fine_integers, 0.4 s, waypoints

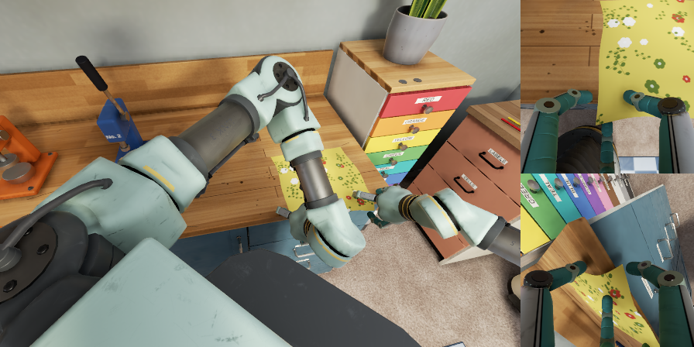R 569 -9 822, 46 45 -77, -88 34 -32, 65, tips 0 -42 146, 34 20 145, -34 20 145. L 404 145 825, 46 45 -77, 88 -34 32, 51, tips 0 35 145, 28 -16 144, -28 -16 145. Camera 79 54 1375, 55 36 -76, 55 -83 1
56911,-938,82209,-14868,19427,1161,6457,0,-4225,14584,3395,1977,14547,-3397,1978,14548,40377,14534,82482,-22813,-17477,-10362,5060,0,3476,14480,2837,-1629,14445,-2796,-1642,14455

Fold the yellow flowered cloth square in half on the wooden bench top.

58321,464,82481,-14870,19418,1155,6395,0,-3973,14712,3433,2002,14682,-3433,2002,14682,41788,15986,82635,-22813,-17485,-10365,5074,0,3337,14636,2728,-1551,14581,-2674,-1575,14591
